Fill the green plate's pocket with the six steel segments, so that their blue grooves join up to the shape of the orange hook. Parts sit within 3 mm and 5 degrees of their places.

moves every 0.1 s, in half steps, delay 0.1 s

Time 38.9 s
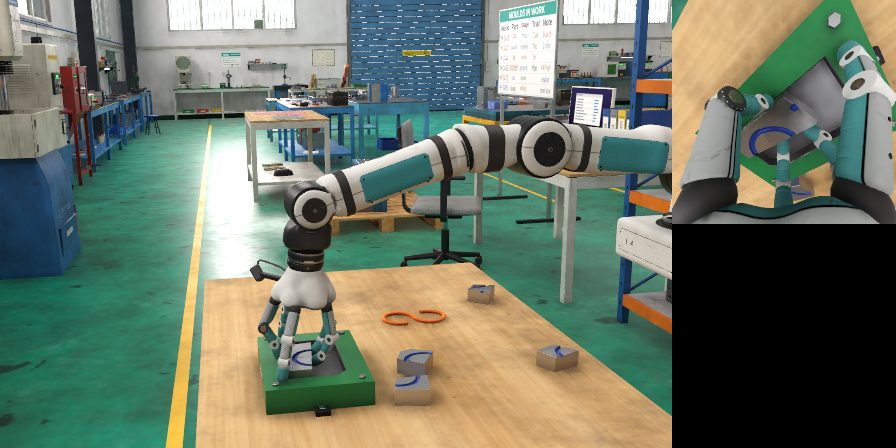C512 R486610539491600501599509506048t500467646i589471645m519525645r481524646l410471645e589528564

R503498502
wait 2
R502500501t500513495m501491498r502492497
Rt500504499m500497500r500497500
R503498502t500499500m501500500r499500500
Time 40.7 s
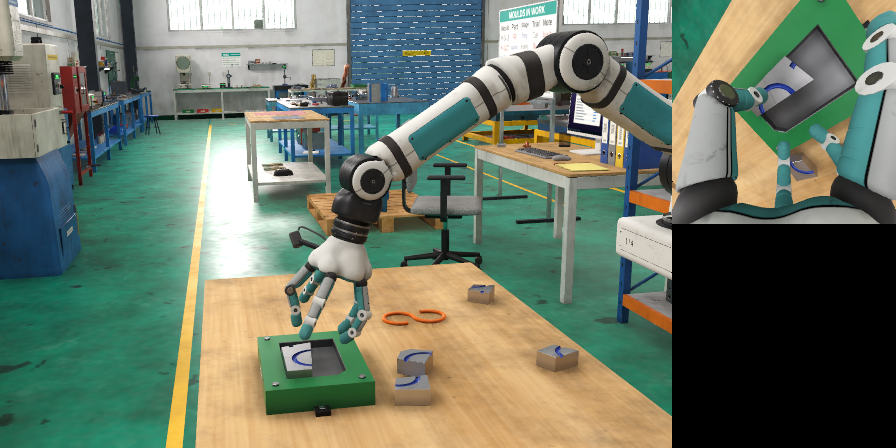C512 R500595534468594491595532501070t500457646i611464631m525535646r474535646l390464631e608486566

R602488467492504501500
R606498465492506494500
R604508464494506491500
R591522469496506488500
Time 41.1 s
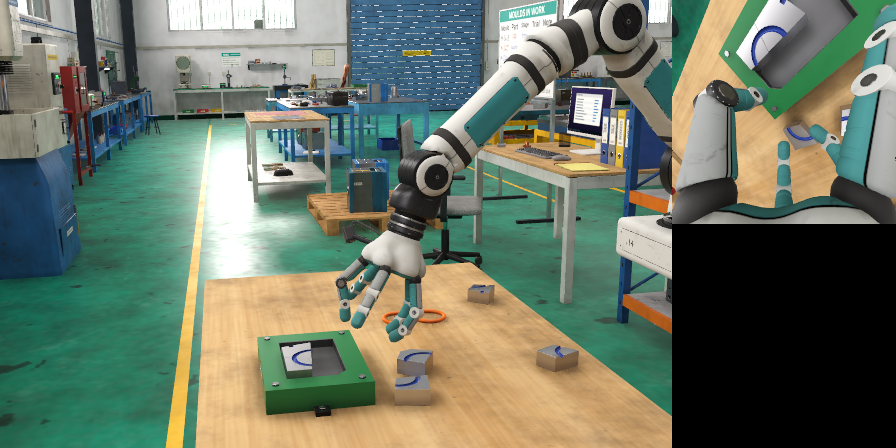C512 R521594526466593486594533495071t500457646i613463629m525535646r474535646l387463629e621475565

R572530478499504484500
R545532488501502488500
R522528493
R510518497500500497500
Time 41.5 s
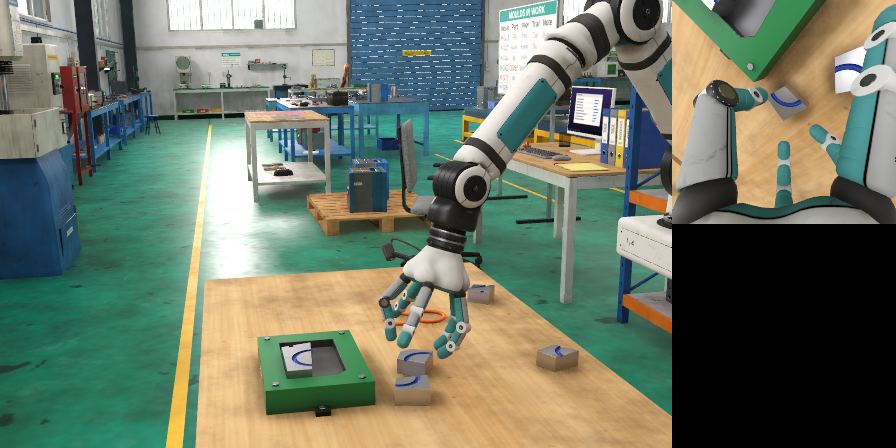C512 R535601522473595487596526492071t500457646i613463629m525535646r474535646l387463629e622475563

hold
R502498504
hold
hold
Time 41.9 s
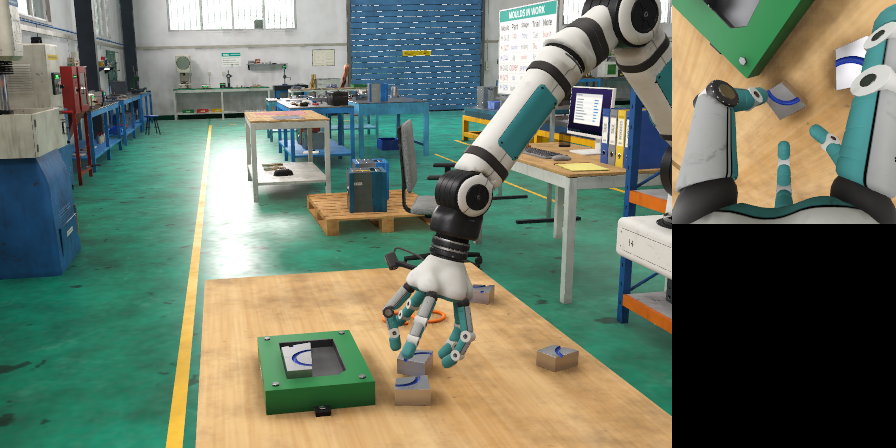C512 R535602521474596487596525492071t500457646i613463629m525535646r474535646l387463629e622475563

hold
R499508502502500494500
R496516499505498486500
R488522496509498477500
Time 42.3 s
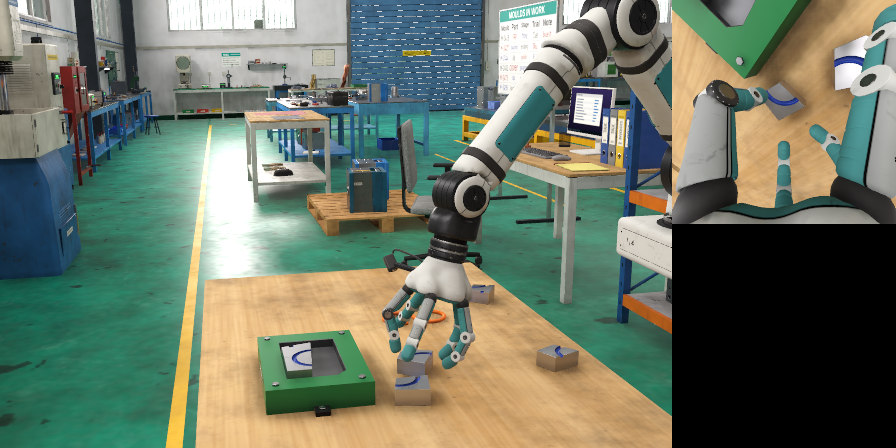C512 R535604521479597488598520493071t500457646i613463629m525535646r474535646l387463629e619478562

R483524496512498469500
R483526496513496465500
R485526497513496465500
R491528499509498477500
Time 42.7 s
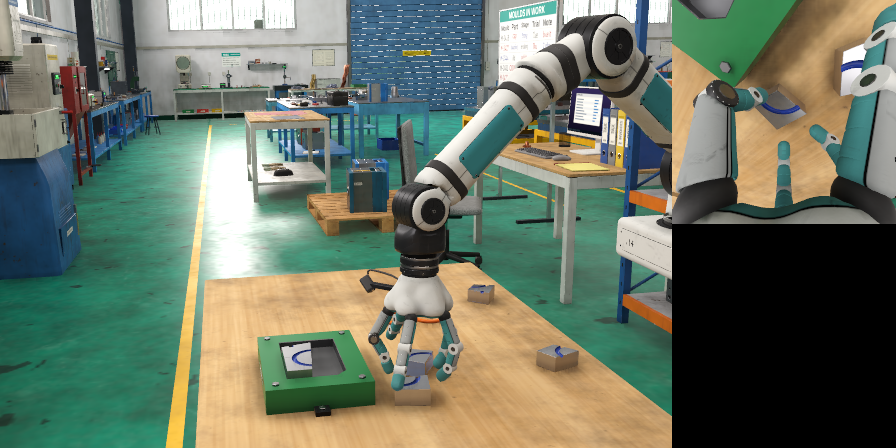C512 R532610520504600498600496497071t500457646i613463629m525535646r474535646l387463629e607492557

R497528500504498491500
R502520501
R502512501500500500500
R502506501
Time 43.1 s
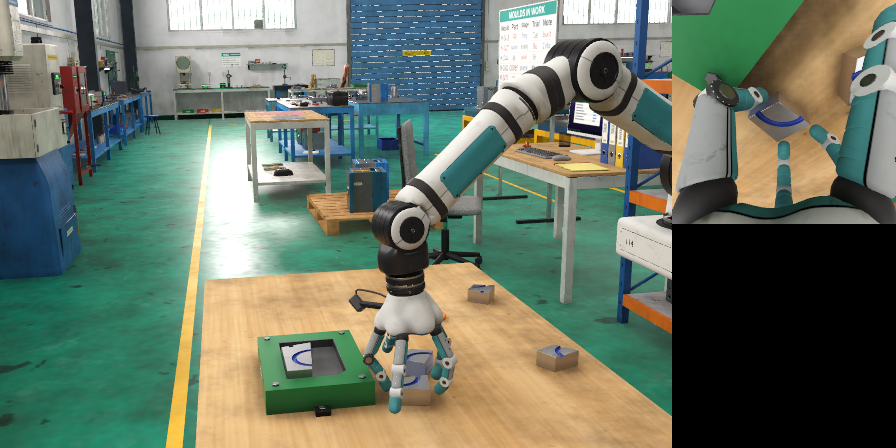C512 R531616520509600500600491497071t500457646i613463629m525535646r474535646l387463629e604497556

hold
R500498503
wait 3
Rt500503500m499498500r502498500
Rt500506500m497495500r504495500
Rt500509500m495493500r506492500
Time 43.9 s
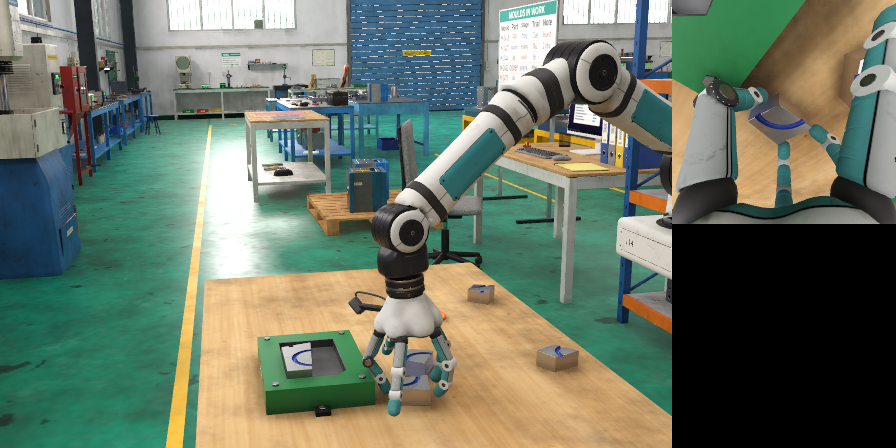C512 R531616520509600500600491497069t500458646i613463629m525535646r475534646l387463629e604497556

Rt500509500m494491500r506492500
Rt500503499m499498500r502497499
Rt500509496i497501503m497495498r504494497l503501503
Rt500515493i494502505m494490495r507489494l506502505
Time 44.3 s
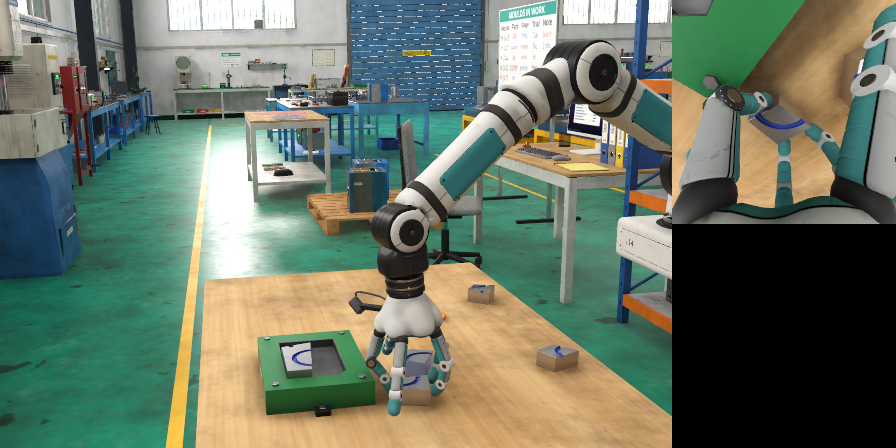C512 R531616520509600500600491497056t500464646i612463630m521530646r479529646l388463629e604497556

Rt500516493i493503506m493489495l506502505
Rt500517493i493502505m493488495r507487495l506502505
Ri494502505l506502505
Rt500516494i494502504r505487496l506502505
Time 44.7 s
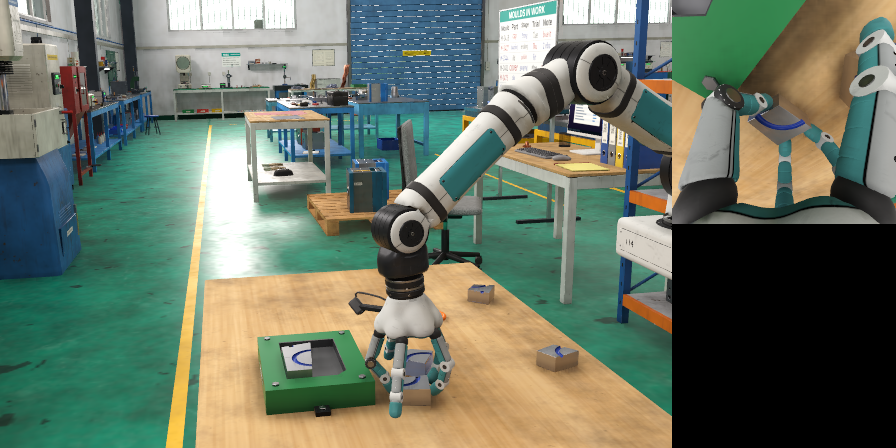C512 R531616520508600500600492497053t500465645i604466636m519529645r481529645l395465636e604497556

Ri494502504m495489496l506502504
Ri494502504l506502504
R502496501i493502504
Ri493502504m496488496r504487495l505502503
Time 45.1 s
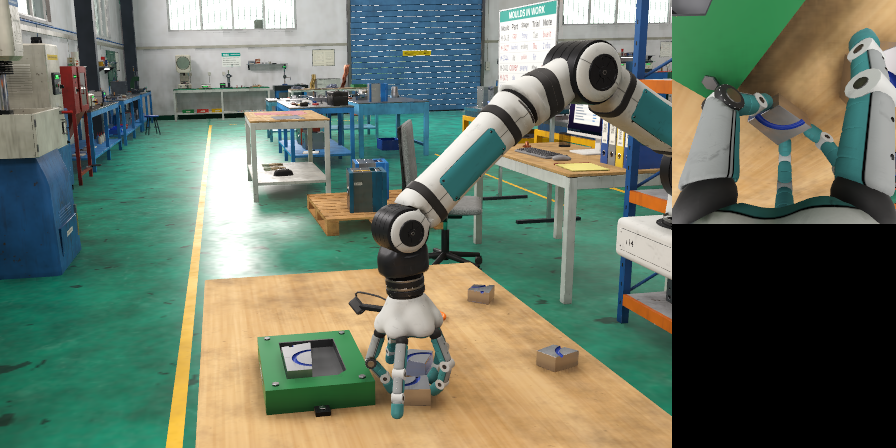C512 R531616520508600500600492497053t500465646i597468641m519529645r481528646l402468641e604497556

R500494500
Ri496501502l504502502
Rt500517493i497501501l504501502
hold
